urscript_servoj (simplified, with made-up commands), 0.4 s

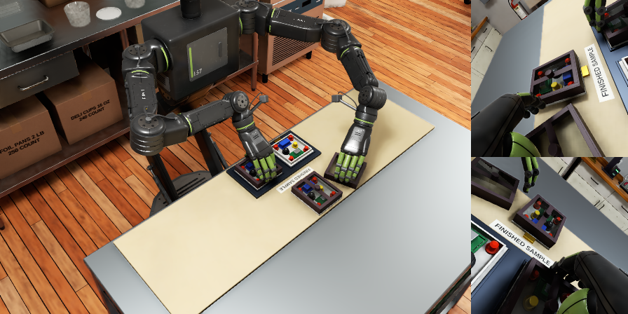R joints 89 33 -99 123 -133 84 -85, 435 -66 54, -1 1 -100, 100 1 -1, 96, tips 13 -13 123, 21 103 125, 3 103 125, -13 104 122, -28 98 106. L joints 89 32 -97 62 119 -55 -48, 605 142 55, 0 1 -100, -37 93 1, 96, tips 15 22 118, 21 -116 118, 4 -117 119, -12 -117 116, -28 -114 95. Torso joints 439. Base. Camera 1146 -779 1122, -53 45 -72, 65 76 0
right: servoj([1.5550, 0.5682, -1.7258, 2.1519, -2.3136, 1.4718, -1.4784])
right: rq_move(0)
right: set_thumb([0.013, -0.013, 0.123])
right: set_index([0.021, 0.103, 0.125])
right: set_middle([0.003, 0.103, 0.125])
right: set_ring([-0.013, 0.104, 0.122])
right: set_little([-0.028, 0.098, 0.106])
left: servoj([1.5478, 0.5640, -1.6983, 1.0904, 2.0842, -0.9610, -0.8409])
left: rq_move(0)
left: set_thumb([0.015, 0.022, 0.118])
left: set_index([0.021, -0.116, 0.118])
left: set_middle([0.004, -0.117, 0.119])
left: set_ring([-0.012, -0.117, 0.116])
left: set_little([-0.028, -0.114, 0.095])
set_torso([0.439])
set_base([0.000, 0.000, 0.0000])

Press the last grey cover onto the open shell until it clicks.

right: servoj([1.5583, 0.5694, -1.7279, 2.1635, -2.3114, 1.4795, -1.4756])
right: set_thumb([0.013, -0.018, 0.120])
right: set_index([0.021, 0.107, 0.123])
right: set_middle([0.003, 0.108, 0.124])
right: set_ring([-0.013, 0.109, 0.120])
right: set_little([-0.028, 0.101, 0.104])
left: servoj([1.5152, 0.5675, -1.6927, 1.0948, 2.0720, -0.9351, -0.8530])
left: set_thumb([0.015, 0.010, 0.124])
left: set_index([0.021, -0.105, 0.124])
left: set_middle([0.004, -0.104, 0.125])
left: set_ring([-0.012, -0.104, 0.121])
left: set_little([-0.029, -0.103, 0.103])
set_base([0.000, 0.000, -0.0002])
